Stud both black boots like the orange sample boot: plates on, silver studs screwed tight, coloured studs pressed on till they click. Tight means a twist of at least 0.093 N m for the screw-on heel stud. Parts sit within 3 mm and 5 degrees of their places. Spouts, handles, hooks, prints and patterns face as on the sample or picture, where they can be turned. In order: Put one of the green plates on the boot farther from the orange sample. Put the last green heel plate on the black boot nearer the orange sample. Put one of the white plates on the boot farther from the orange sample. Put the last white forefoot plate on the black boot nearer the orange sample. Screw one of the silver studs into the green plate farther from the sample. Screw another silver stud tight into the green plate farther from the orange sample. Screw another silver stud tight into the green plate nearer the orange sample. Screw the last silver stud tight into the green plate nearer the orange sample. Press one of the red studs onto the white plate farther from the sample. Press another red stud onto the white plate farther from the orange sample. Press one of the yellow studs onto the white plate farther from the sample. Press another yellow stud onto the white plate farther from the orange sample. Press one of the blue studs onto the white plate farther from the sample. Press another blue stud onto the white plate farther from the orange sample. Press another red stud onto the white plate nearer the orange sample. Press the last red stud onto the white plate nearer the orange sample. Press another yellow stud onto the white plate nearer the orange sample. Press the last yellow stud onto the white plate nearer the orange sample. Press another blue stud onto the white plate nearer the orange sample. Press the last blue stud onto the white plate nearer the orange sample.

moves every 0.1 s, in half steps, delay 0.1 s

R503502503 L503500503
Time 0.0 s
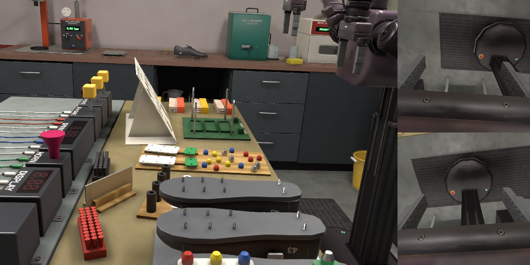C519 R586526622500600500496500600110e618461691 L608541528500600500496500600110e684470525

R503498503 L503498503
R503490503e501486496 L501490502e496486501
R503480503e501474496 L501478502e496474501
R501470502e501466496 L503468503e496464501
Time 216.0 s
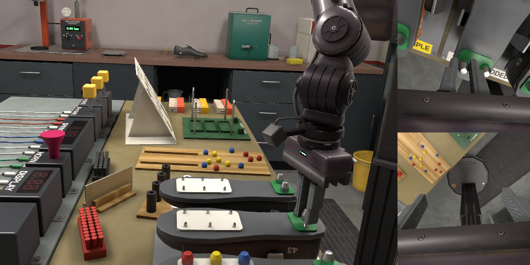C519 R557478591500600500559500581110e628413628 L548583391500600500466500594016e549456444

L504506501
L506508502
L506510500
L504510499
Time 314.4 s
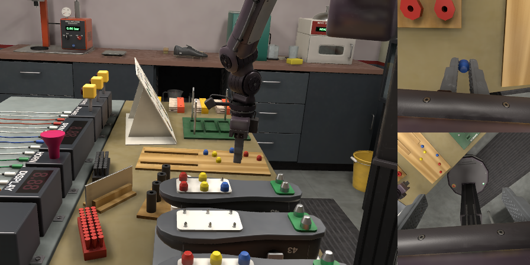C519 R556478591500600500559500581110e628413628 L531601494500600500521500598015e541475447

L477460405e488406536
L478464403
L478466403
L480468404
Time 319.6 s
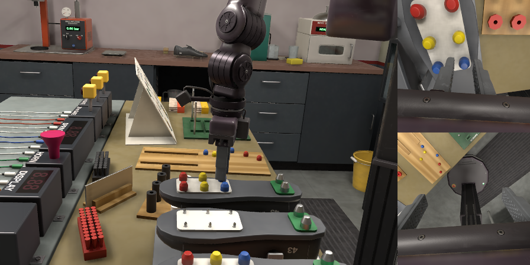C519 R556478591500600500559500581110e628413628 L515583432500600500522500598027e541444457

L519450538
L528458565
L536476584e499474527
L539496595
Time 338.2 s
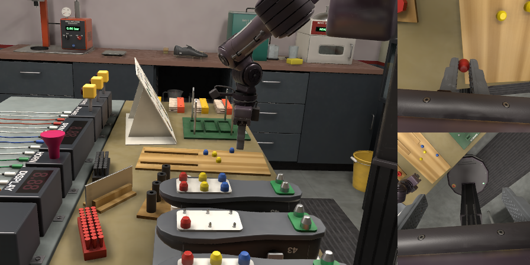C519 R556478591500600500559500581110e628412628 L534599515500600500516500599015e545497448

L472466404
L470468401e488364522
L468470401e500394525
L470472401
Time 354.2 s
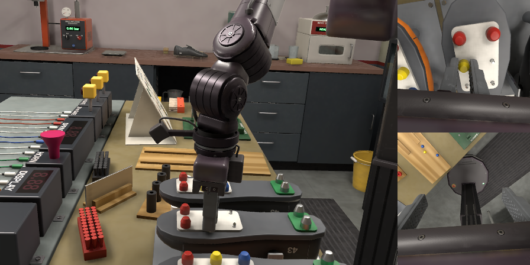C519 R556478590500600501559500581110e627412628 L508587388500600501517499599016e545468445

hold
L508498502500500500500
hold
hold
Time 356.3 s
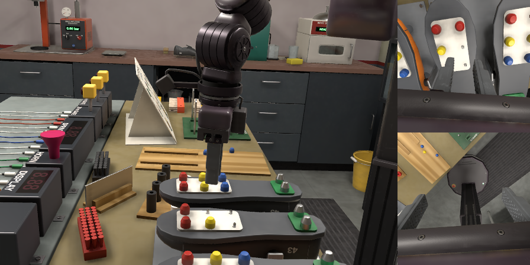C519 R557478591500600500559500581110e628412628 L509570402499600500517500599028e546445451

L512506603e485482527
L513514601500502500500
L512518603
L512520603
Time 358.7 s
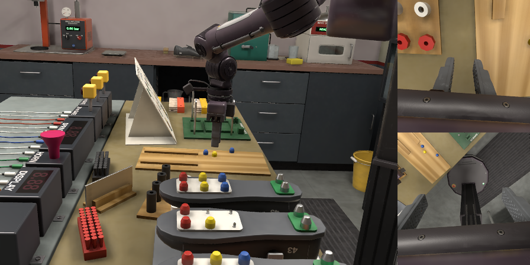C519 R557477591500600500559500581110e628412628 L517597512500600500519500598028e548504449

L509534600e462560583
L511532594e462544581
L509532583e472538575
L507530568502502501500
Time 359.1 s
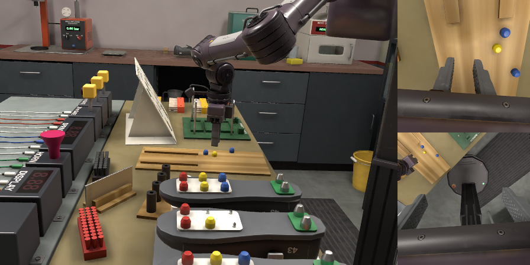C519 R556478591500600500559500581110e628412628 L518604534500600500519500598028e541517465

L509526552
L507522537
L505518522
L504512509
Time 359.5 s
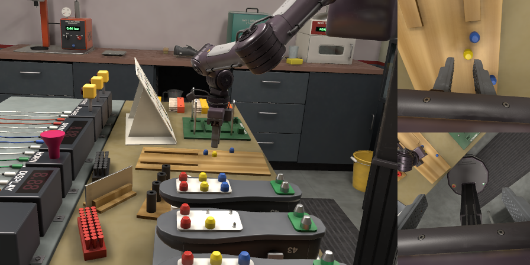C519 R557477591500600500559500581110e628412628 L519610546500600500520500598028e540524476

hold
hold
hold
L504510501
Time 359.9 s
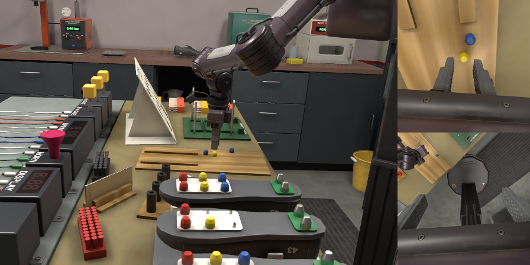C519 R556478591500600500559500581110e628412628 L519612547500600500520500598028e540525477

L502520501
L502528501
L504530501
L504524499
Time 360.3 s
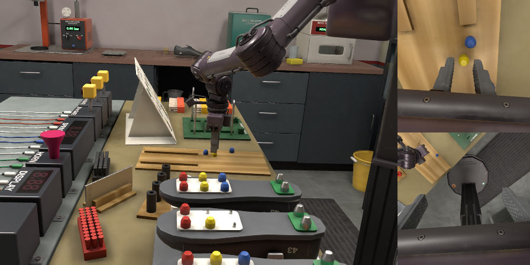C519 R557478591500600500559500581110e628412628 L519616547500600500520500598028e541526478

L504516499
L504508499499500502500
hold
hold
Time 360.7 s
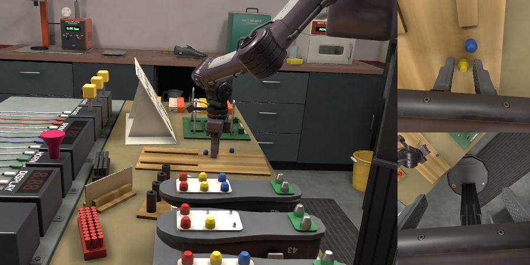C519 R556478591500600500559500581110e628412628 L519620547500600500520500598028e542527478

L502500501500500500473
hold
hold
hold
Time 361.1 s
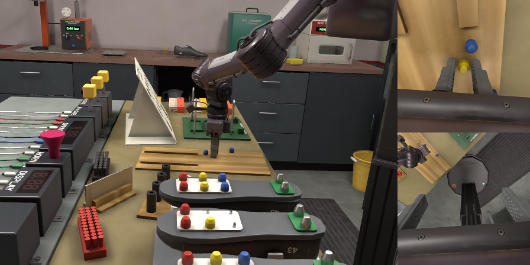C519 R556478591500600500559500581110e628412628 L519620547500600500520500598017e542527478

hold
hold
L504500499
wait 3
L502488492
L502476484
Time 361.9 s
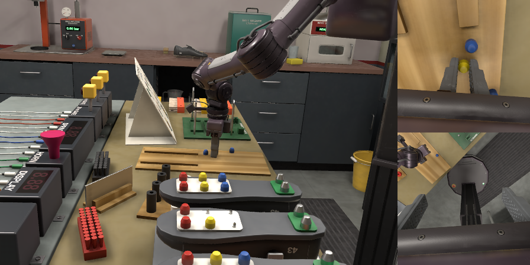C519 R556478591500600500559500581110e628412628 L519620547500600500520500598016e542527478

L502470469
L500464452
L498458435
L498456421
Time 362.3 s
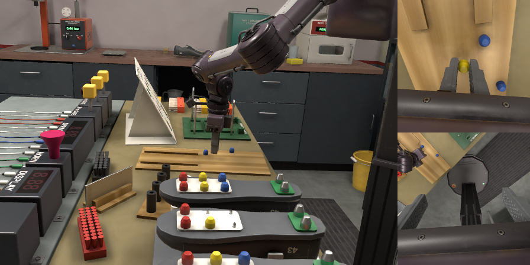C519 R556478591500600500559500581110e628412628 L518613541499600500520500598016e541522471

L496454412
L494454405
L495456401
L495460401
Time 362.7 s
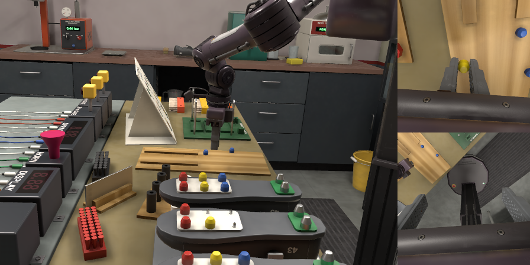C519 R556478591500600500559500581110e628412628 L517603521500600500520500598016e542506455

L493462401
L493462399
L494464397
L493468395e504392507
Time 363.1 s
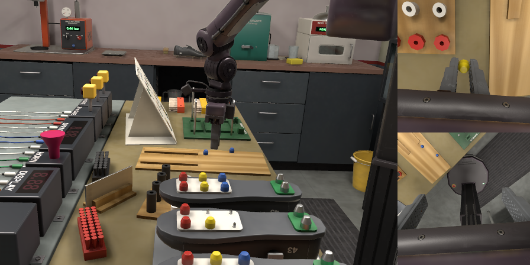C519 R557478591500600500559500581110e628412628 L516594499500600500520500598016e542476447

L491470394e510416511
L493470395
L495474393
L494476397
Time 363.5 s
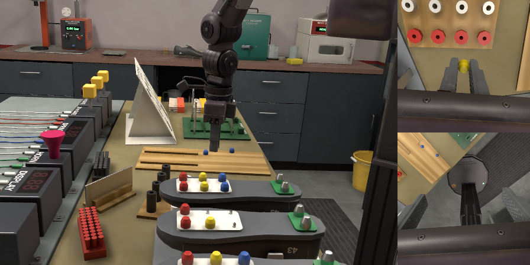C519 R557478591500600500559500581110e628412628 L514587476500600500519500598016e544451450

L494478395
L494482395
L495484393
L497486394
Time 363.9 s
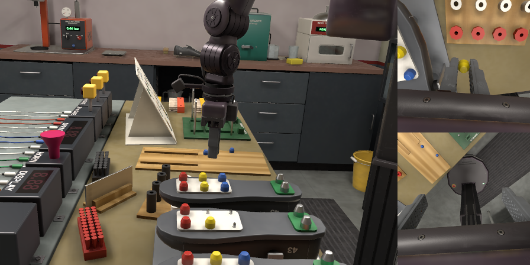C519 R557478591500600500559500581110e628412628 L512582452500600501519499598016e547442452

L495488393
L495492393
L496496396
L496500398
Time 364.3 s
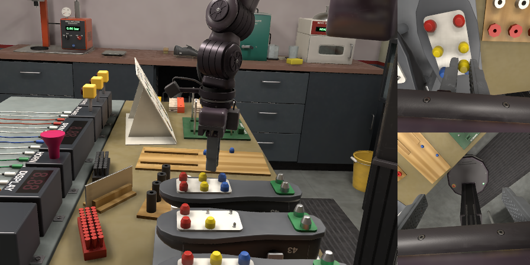C519 R557478591500600500559500581110e628412628 L510580428500600501520499598016e548443451

L496504406
L499508417
L499512434
L501514451
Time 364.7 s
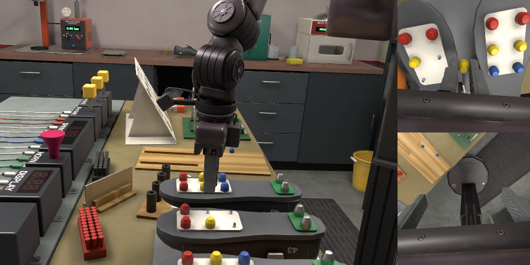C519 R556478591500600500559500581110e628412628 L508580407500600501519499598016e547451447

L504512470
L504510486
L505508497498500499500
L504502501
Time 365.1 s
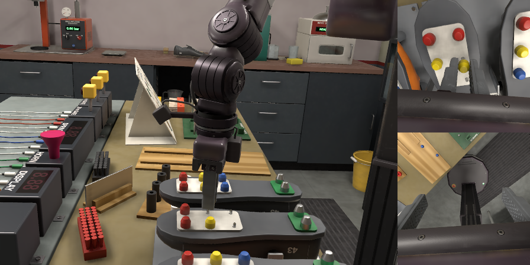C519 R556478591500600500559500581110e628412628 L508583399500600501519500598016e547457446

hold
hold
L504504499
L504508499
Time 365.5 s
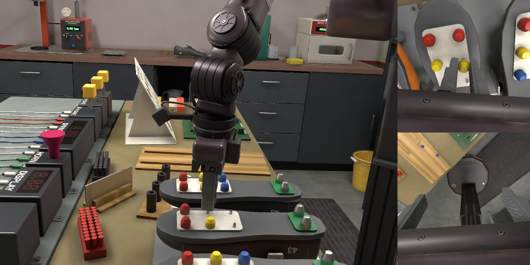C519 R557478591500600500559500581110e628412628 L508584399500600500519500598016e546458446

L504510501
L504510501
L506514502
L506516500
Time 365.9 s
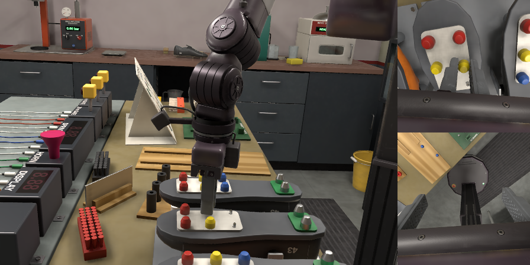C519 R556478591500600500559500581110e628412628 L507586399500600500519500598016e546460445

L506512500
hold
L506510500500502500500
hold
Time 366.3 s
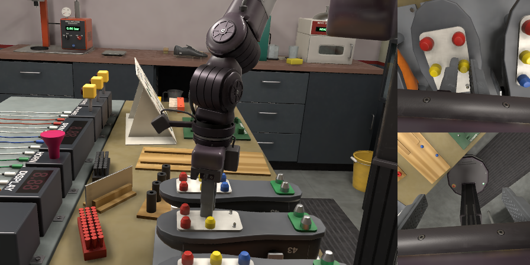C519 R557478592500600500559500581110e628412628 L507587399500600500519500598016e546461445

L506508500
L506502500
L506498500
L506496500
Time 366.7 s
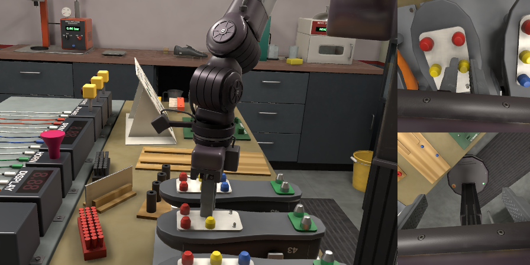C519 R557478591500600500559500581110e628412628 L507587399500600500520500598016e546461445

hold
hold
L506496500498500499511
hold
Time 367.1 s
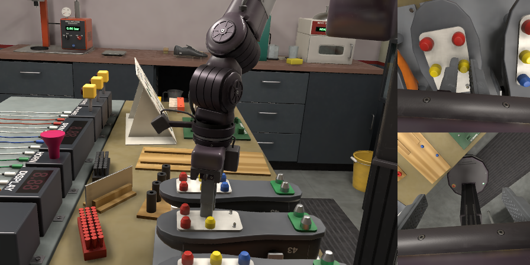C519 R556478591500600500559500581110e628412628 L507587399500600500520500598016e546460445

hold
hold
hold
hold
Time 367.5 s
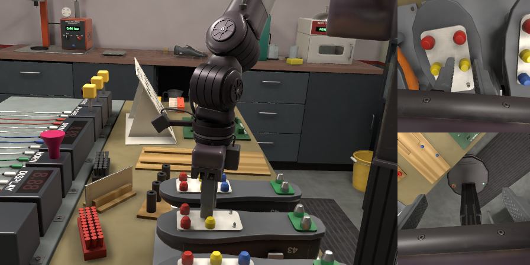C519 R557477591500600500559500581110e628412628 L508586399500600500519500598027e546460445

L504494501
L503482503
L504464507
L507450514e495476511
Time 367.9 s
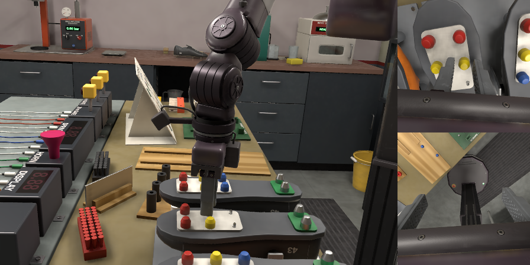C519 R556478591500600500559500581110e628412628 L508585399500600500519500598027e546458446

L506442533e496464515
L506444557e498454522
L506456580e497456526
L508476597e496466524
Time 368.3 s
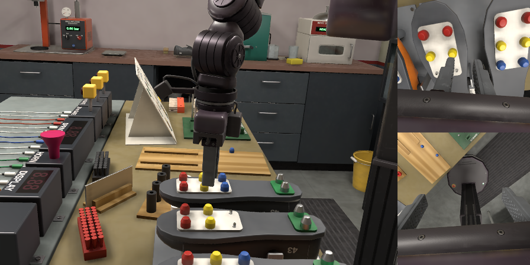C519 R557478591500600500559500581110e628412629 L508573406500600500519501598027e548445450

L510494604502500501500e493480519
L510506604
L507514605
L507518605
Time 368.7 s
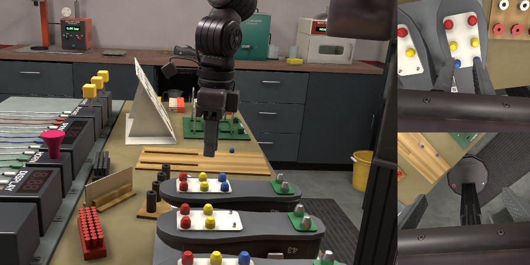C519 R556478591500600500559500581110e628412628 L509570429499600500519500598027e549435455

L510522604
L510526604
L508528603e470540496
L508528603
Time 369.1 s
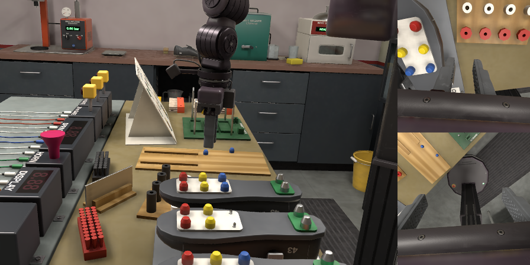C519 R557478591500600500559500581110e628412628 L509575452500600500519500598027e548436455

L508530603
L508530601500500500500
L509532600
L508534601
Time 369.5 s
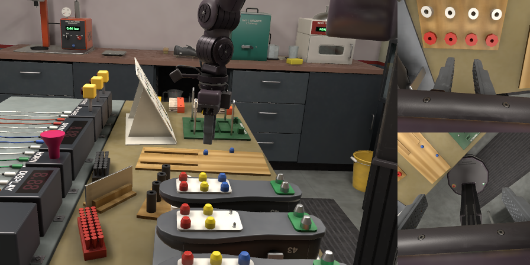C519 R556478591500600500559500581110e628412628 L510581476500600500519500598027e543445454

L508532595
L507528583
L507526574
L508530581e527700499
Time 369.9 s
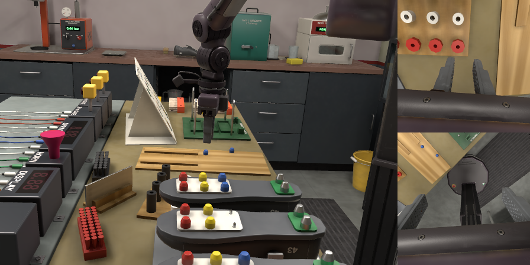C519 R556478591500600500559500581110e628412628 L510589497500600500519500598027e540469448

L508534595e518692536
L509536608500500500500e492650568
L509538608e470598583
L507538605e463566587
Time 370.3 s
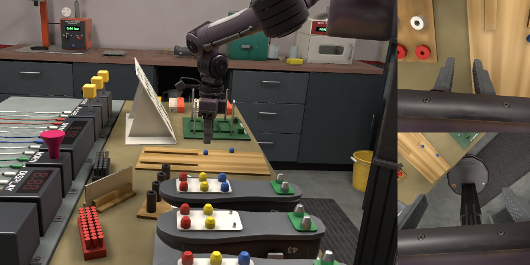C519 R557477591500600501559500581110e628412628 L511596516500600500518500598027e543504453

L505540600e471558587
L507538591
L509536577
L507532560
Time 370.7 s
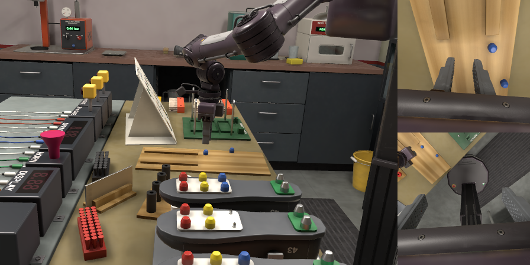C519 R556478592500600500559500581110e628412628 L512605539500600500519500598027e537518472

L507526545
L505520528
L504516516
hold
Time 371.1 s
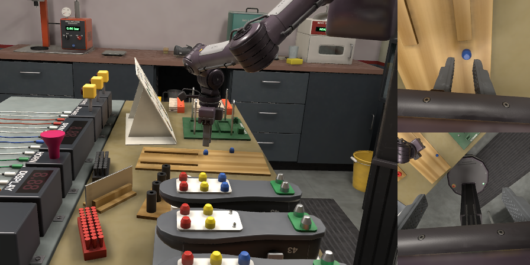C519 R557477591500600500559500581110e628412628 L512611550500600500519500598027e537524482

L504502501
hold
hold
L502508501
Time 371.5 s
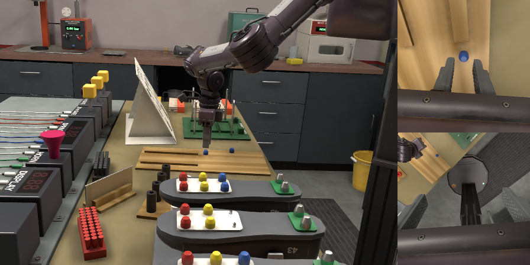C519 R556478591500600500559500581110e628412628 L512612550500600500518500598027e537524482

L500518500
L502526501
L504530501
L504524499
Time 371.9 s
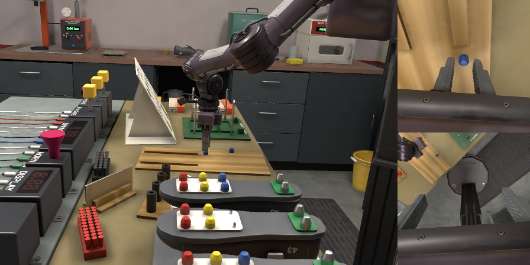C519 R557478591500600500559500581110e628412628 L512616551500600500519500598027e538525483

L504514499
L504506499
L504502499
hold
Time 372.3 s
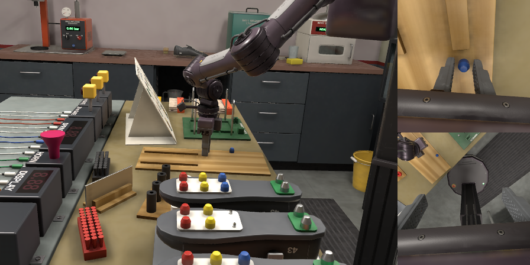C519 R556478591500600500559500581110e628412628 L512620551500600500518500598027e539526484

L502500501499500502474
hold
hold
hold
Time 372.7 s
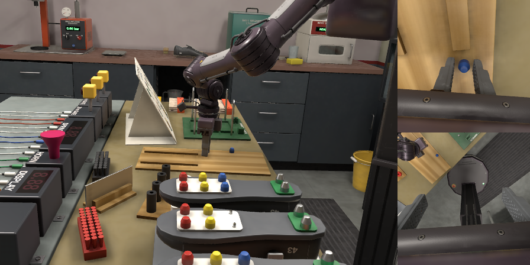C519 R556478591500600500559500581110e628412628 L512620550500600500518500598027e539526484

hold
hold
hold
hold
L504490491
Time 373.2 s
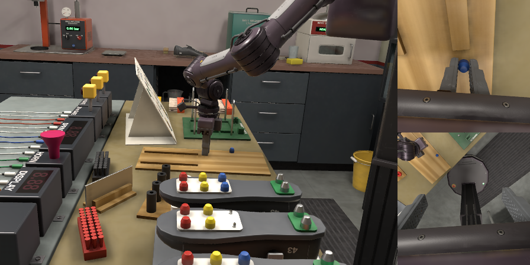C519 R556478591500600500559500581110e628412628 L512620551499600500518500598016e539526484

L505480481
L506474462
L505470448
L506464431
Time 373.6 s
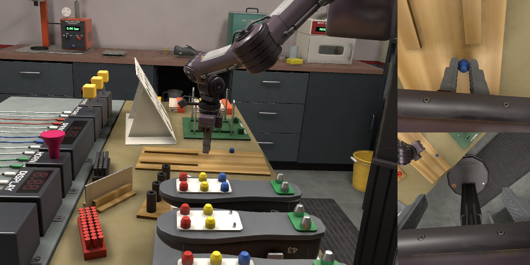C519 R556478591500600500559500581110e628412628 L512615545499600500518500598016e539524479

L505460417
L506458406
L507458403
L506462400
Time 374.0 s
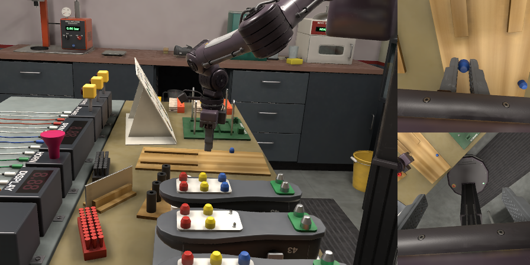C519 R556478591500600500559500581110e628412628 L513606525499600500519500598016e540513462

L506464400
L506464400
L506464398
L504464398
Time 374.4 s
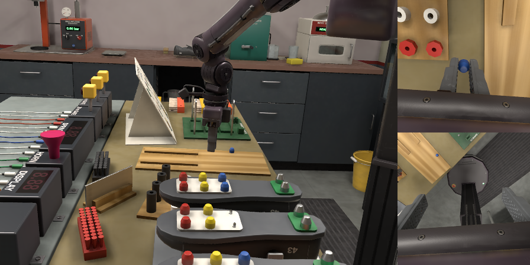C519 R557478591500600500559500581110e628412628 L514598503500600500518500598016e542489448

L505466396
L505468396e506402510
L505468396e514422508
L505470396e514440510
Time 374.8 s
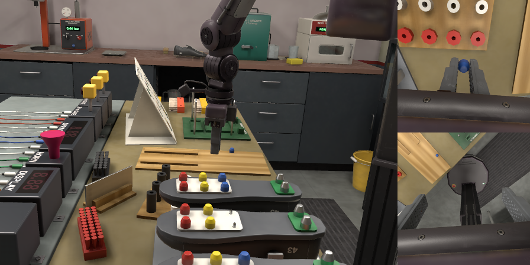C519 R556478591500600500559500581110e628412628 L515590480500600500518500598016e543459448

L505472394
L507474394500500500500
L507476394
L507480394
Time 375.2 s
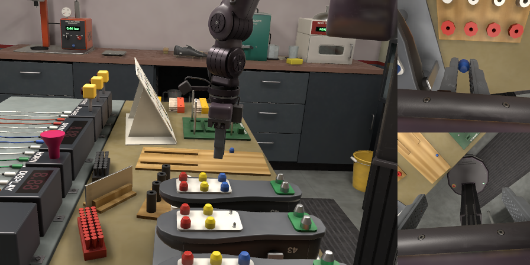C519 R557477591500600500559500581110e628412628 L516584457500600500518500598016e547444451

L507480394
L507482394
L507484394
L508488392
